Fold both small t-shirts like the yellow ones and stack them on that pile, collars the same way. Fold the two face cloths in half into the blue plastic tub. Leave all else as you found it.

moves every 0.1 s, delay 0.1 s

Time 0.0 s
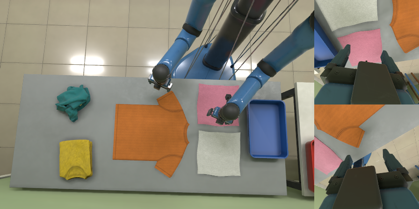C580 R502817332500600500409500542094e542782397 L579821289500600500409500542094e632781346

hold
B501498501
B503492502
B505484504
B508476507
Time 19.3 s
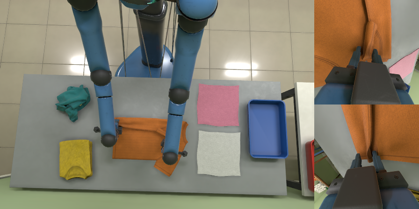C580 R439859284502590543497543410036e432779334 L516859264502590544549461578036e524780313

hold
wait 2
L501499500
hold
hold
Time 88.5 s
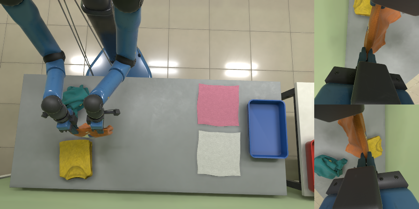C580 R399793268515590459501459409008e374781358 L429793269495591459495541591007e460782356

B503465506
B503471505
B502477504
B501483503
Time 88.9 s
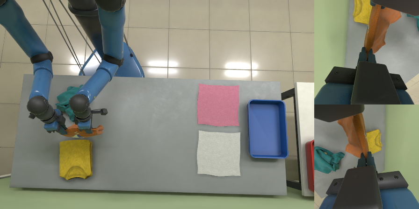C580 R387793268516590459502459409008e359781357 L416793269496591459493541591007e445782357

B501490502
L502499501 B501496501
hold
hold
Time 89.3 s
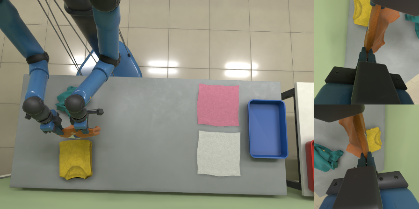C580 R384793267516590460503459409008e354781356 L413793269496591459493541591007e441782357

hold
hold
hold
hold
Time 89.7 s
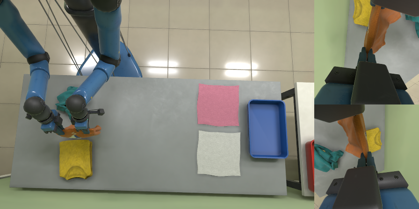C580 R384793267516590460503459409008e354781356 L414793269496591459493541591007e441782357

hold
hold
hold
hold
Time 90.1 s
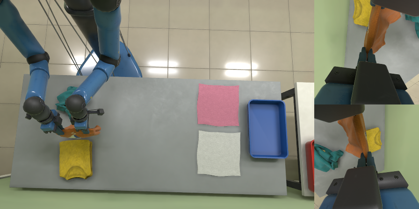C580 R384793267516590460503459409008e354781356 L414793269496591459493541591007e441782357

hold
R497500495 L497499495
R495499489499500500500 L495499489499500500500
R494499485498500500500 L494499485498500500500
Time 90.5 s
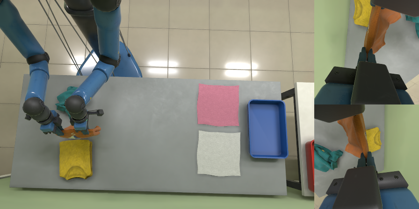C580 R384793266516590459503458409008e354781356 L413793268496591458493541591007e440782356

R493500482498500499500 L493500483498499499500
R492500480497500499500 L492500480497499499500
R491499478497500500500 L491499478497500500500
R490499476497500500500 L491498476497500500500
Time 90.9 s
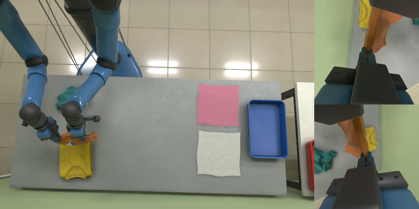C580 R381793258517588456503455411008e353779352 L410793259497589455493545589007e438780351

R490499473496500499500 L491499474496499499500
R491500471496500499500 L491499472496499499500
R491499470496500500500 L491499470496500500500
R491499469496500500500 L492499469495500500500
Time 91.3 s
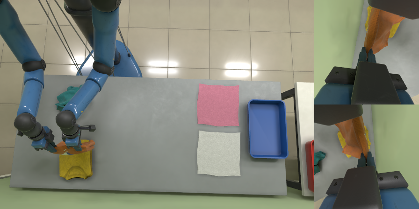C580 R376793243518586451502450413008e352775344 L405793245498587450493550586007e434775342

R491499469495500499500 L493499469495499499500
R492499468495500499500 L493499468495499499500
R493500468495501500500 L493500468495500500500
R494501469495501500500 L494501469495500500500
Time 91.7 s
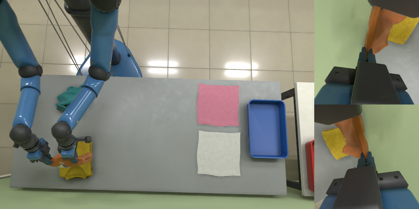C580 R373793231519583447501446416008e351772338 L402793233499583445493555583007e431771336

R494502470495500500500 L495502470495499499500
R495503471495500500500 L496503471495499499500
R495504473495500500500 L496504472495500499500
R496504475495500500500 L497504474495500499500
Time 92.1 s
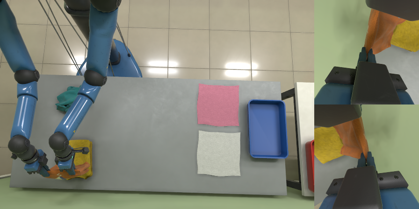C580 R370795217518579441501440420008e350766330 L399795219500580440493560579007e429764328

R497504477496501500500 L497504477496500500500
R497504479496501500500 L498504479496500500500
R498503481496500500500 L499503481496499500500
R498502485497500500500 L499502484497499500500
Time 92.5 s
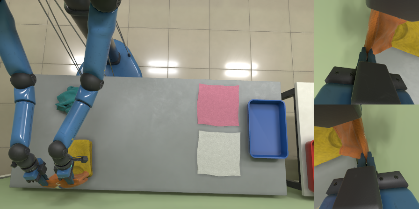C580 R369797207518575437500436423008e350761324 L398797209501576435494565576007e427758322

R498502488497500500500 L499502488498500500500
L500501494
R500500499
L500499501
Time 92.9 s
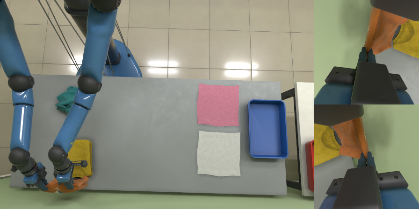C580 R368798202519573435500433425008e350757321 L397798204501575434494566575007e426753318

hold
hold
L500500500
hold
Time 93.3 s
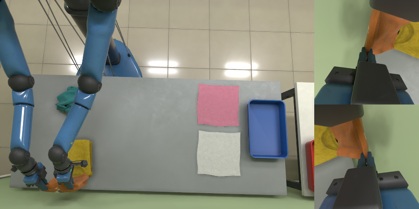C580 R368798203519573435500433425008e350757321 L397797204501575433494566574007e426753318

L500499500499500500500
hold
hold
hold
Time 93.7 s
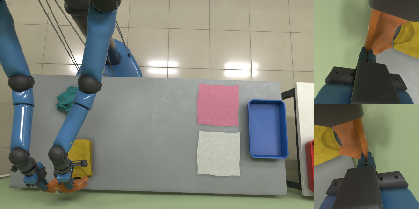C580 R368798203519573435500433425008e350757321 L397797204501574433494567574007e426753318

hold
hold
hold
hold
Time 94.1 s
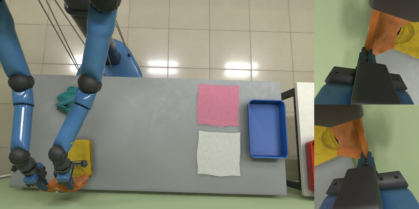C580 R368798203519573435500433425008e350757321 L397797204501574433494567574007e426753318

hold
hold
hold
hold
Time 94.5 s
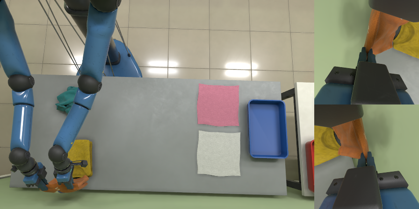C580 R368798203519573435500433425008e350757321 L397797204501574433494567574007e426753318

hold
hold
hold
hold
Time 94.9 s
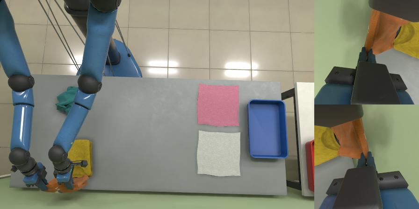C580 R368798203519573435500433425008e350757321 L397797204501574433494567574007e426753318

R500501498 L500502499
R500504496499501499500 L500504497499500499500
R500505495 L501506495
R500507496 L500507495499500500500
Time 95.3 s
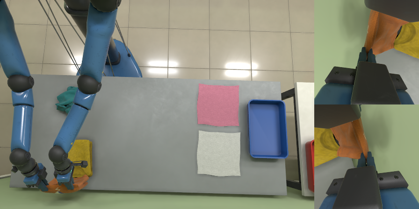C580 R368799201519573434499433426008e350757320 L397799203502574433494567574007e426753318

R500507497499500500500 L500508497498500500500
R500509498 L500509499
R500510500498500500500 L500511501499500500500
R500511503 L500511502498500500500
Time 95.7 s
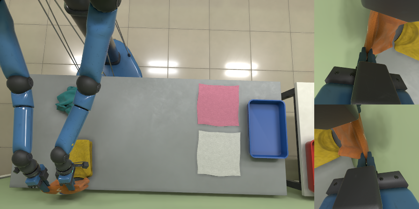C580 R368803200519572433499432426008e350755319 L397803202501573431494569573007e425751316

R500511506498500500500 L500511505
R499510507 L500509507
R499507511 L499506511498500500500
R499504514499501500500 L499505515
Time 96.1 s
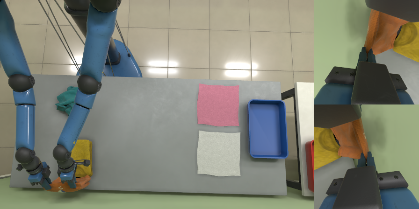C580 R368808202519571432499431428008e350758321 L397808204501572430494570571007e425753318

R499503518498500500500 L499504518
R499503519 L499502518499500500500
R499504517499500500500 L499504517
R499505515 L500505515499500500500
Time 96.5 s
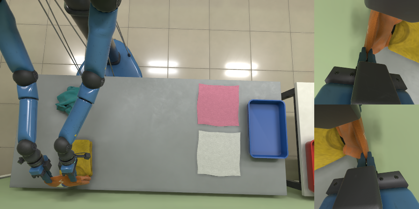C580 R368810211519570431498430429008e349767331 L397810213501570429495571570007e427763328

R499506514499500500500 L499505514498499500500
R499506513498500500500 L499506514
R499505512 L500506513499500499500
R499504512499501500500 L500505511
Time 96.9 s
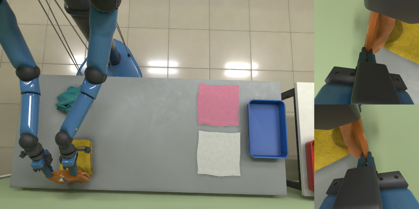C580 R367812216519568430498429430008e349771336 L396812218502569428494572569007e428768333

R500504511499501500500 L499505510498500500500
R500505509499500500500 L499504509
R499504507 L500504508
R499503506499500500500 L500503506
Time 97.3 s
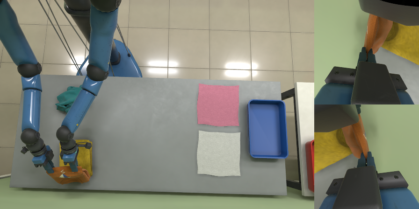C580 R367814221518568429498428431008e348774341 L396814222502568427494573568007e429771337

R500501503
R500500501 L500500501499500500500
hold
hold
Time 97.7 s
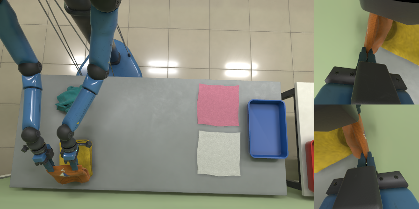C580 R367815222518567428498427431008e348776343 L396815224502568426495574567007e430772339

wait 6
R500500504 L500499504
R499500508499500500500 L500499507
R499500510 L500500510
R499499511 L499500511
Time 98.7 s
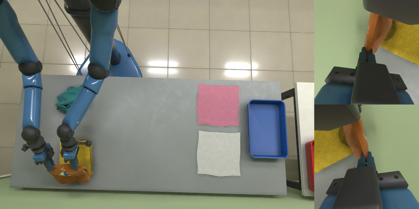C580 R367815223518567428498427431008e348777345 L396815225502568426494574567007e430773340

R499501512499500500500 L499500512
R498502512 L499502513499500500500
R498503513499500500500 L499502514
R499503514498500500500 L499502515
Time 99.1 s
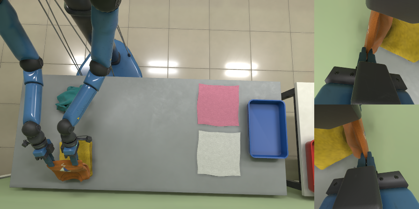C580 R366816228519566428498427432008e347779350 L396816230502567426494574567007e431776345

R499506516 L499505515499500500500
R499508516498500500500 L499508515498500500500
R499510515498500500500 L499510515498500500500
R499513515498500500500 L500513516498500500500
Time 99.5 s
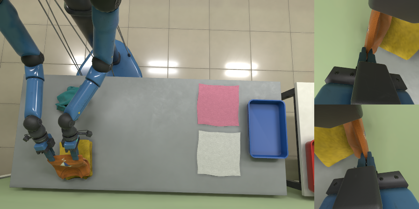C580 R366818235519565426498425434008e347782358 L395818237502566425494575566007e433779351

R499514515498500500500 L500514515497500500500
R499514514498500500500 L499515514
R499515513498500499500 L499516513498500500500
R499517513497500499500 L499516512497499500500
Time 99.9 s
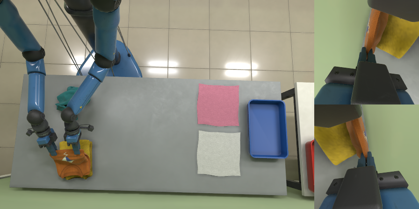C580 R365824241519563424498423436008e346784365 L395824243501564423495577564007e435781357

R499517512497501500500 L499517512
R499517511498501500500 L499517511498500499500
R499516509498500500500 L500517510497500499500
R499517508498500500500 L500516509498500500500
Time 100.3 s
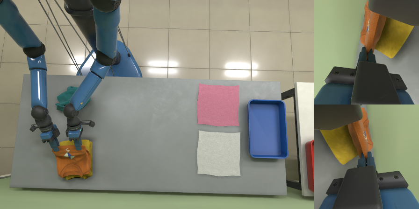C580 R365832247519560422497421439008e345786371 L394832248502561421495579561007e436783361

R500515507497500500500 L500515507498500500500
R500515507 L500515506498500500500
R499514506498500500500 L500514506498500500500
R499513504 L499513505498500500500
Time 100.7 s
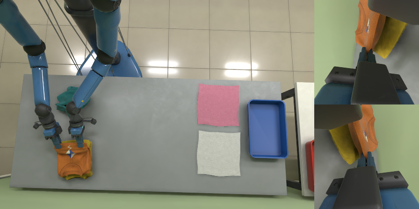C580 R365839250519558420497419441008e345786374 L394839252502559419495581559007e436783363

R500512504498501500500 L500512504498500500500
R500510503 L500510503
R500509503499500500500 L500509503499500500500
R500506502 L500507502
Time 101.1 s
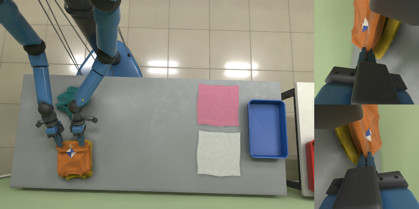C580 R365845252518556419497418443008e345786375 L394845253502557418495582557007e436783363

R500504501499500500500 L500504501
hold
hold
hold
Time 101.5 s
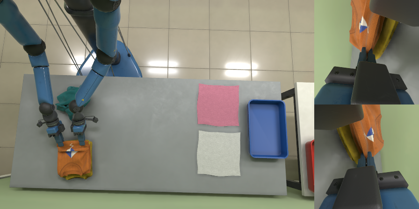C580 R365847252519555418497417444008e345786374 L394847254502556417495583556007e436783363

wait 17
R499500502 L500501502499500500500
R499500503499500499500 L500501504498500500500
R500500504498500499500 L500501505498500500500
R500501505498500500505 L500501505498500500505
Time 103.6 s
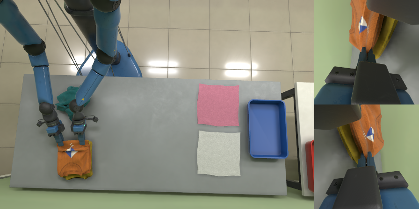C580 R365847253519554418496417445008e345786376 L394847255502555416495584555007e436784364

R500501505 L500500505498500499500
R500500504499501500513 L500500504498500499513
R499499503 L500500503499500500500
R500499502499500500511 L500500503500500500512
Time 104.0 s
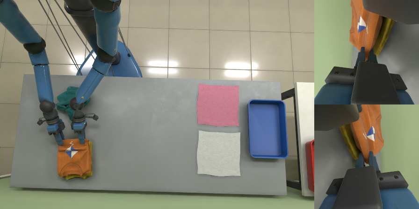C580 R365847255519553417496416446021e345787377 L394847257503553415495585553020e437784365

R500499502 L500499503
R500499503 L500499502
R500498502 L500498502
R500498502 L500498502
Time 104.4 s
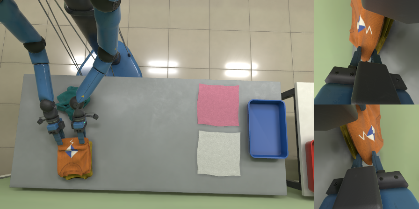C580 R364847256519552417496416447032e345787379 L394847258503553415495585553032e437784366

R500498502 L500498502
R500498501 L500497501
R500498500
hold
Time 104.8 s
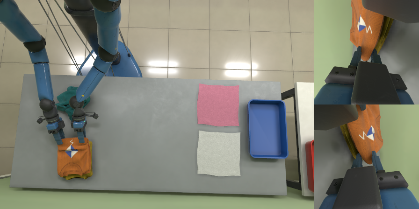C580 R364846257518552417496416447032e345787380 L394846259503553415495585553032e438785367

hold
R500500505 L499499504
R500499510 L499499510500500501500
R500498513501500500500 L499499513501500501500
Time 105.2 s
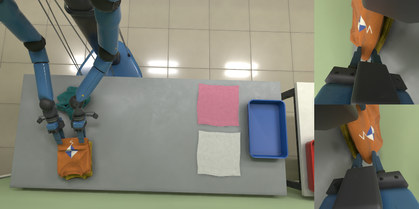C580 R364846257518552417496416447032e344787381 L394846259503553415495585553032e438785367

R499497515502500500500 L499498514
R499497515502500500500 L499496514502500500500
R498497515503499500508 L499496514504500500508
R498493514506500500500 L499493513506500501500
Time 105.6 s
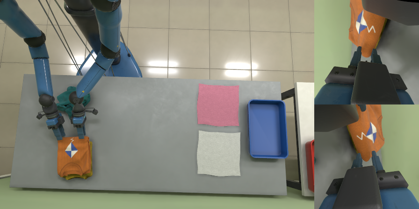C580 R364845264518554418496417445032e344787387 L393845265502555416495584554032e441786372

R497489513508500501521 L500489513509501501521
R496484513511501502500 L500485513512502501500
R494482514515501503527 L500481513515502502529
R493480515516501503500 L500480514517502501500
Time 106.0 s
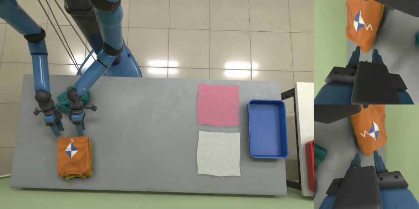C580 R363840270517564425497424435049e343787392 L393840271500565424494576565045e444787375

R492480516516502502504 L499481514517503500505
R489482519517502502500 L497482515516502499500
R487483521517502502503 L497483516516502498503
R486484522516502502500 L497485517516502498500
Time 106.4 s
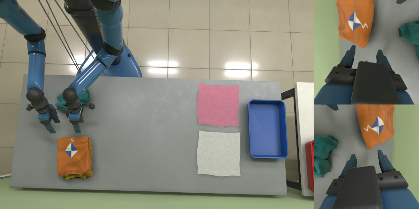C580 R359832278513581443498443418065e343787391 L392832278497582443497557582065e443786374

R485485523516501501500 L497485517516501498500
R485487523516501501500 L497486517515502498500
R485488522515501501500 L496487516514502499500
R485489521513502501500 L496489515513501499500
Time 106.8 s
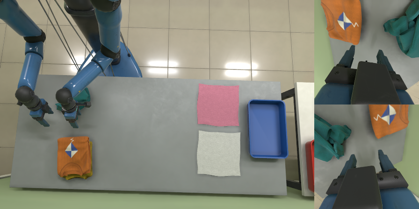C580 R352825288510592463497464407068e344787388 L391825286498593464502536593068e440785369

R487490518512502501503 L497490512511501499503
R493494511 L499495507507501499500
R498498503503500501500 L500498502
hold
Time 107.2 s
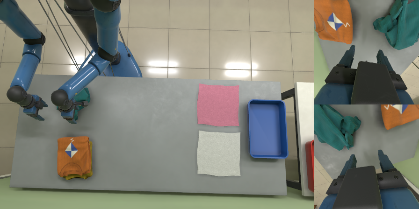C580 R347821295509597478495478403068e344787385 L390821291498598479504521598068e437784365

R500500499500500500500
R500500500
hold
hold
L499501500500497500500
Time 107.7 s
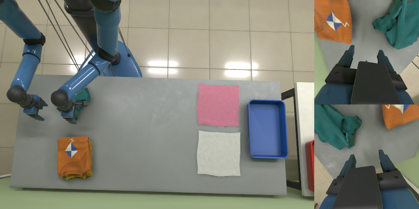C580 R347821295508597479495479402071e344787384 L390821291499598479504521598071e437784365

R499500500 L499503500501494501500
R498500500 L498504500501493502500
R498500501 L498503500501492502500
R498500501 L498504500501491501500
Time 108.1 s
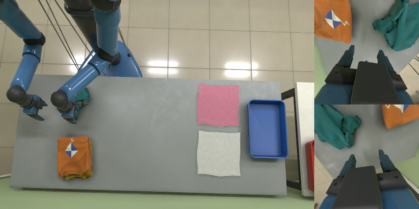C580 R347821295508597479495479402071e344787384 L389822291499598480497520598071e437784365

R498500501 L498505500501490502497
R498499501 L497505501501489502500
R498499501501500500500 L497505501502489502500
R498500501 L497505500502488502500
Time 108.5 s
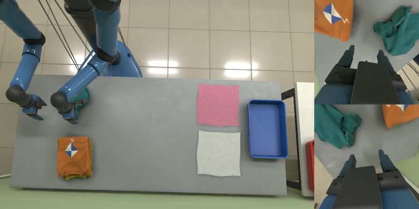C580 R346821296508597479495479402071e343787385 L388825291499598482481518597071e436784364

R497500501 L498506500502487502500
R497500501 L497507501502486502500
R497500501 L497507501502485503500
R497500501 L496507501502485503500
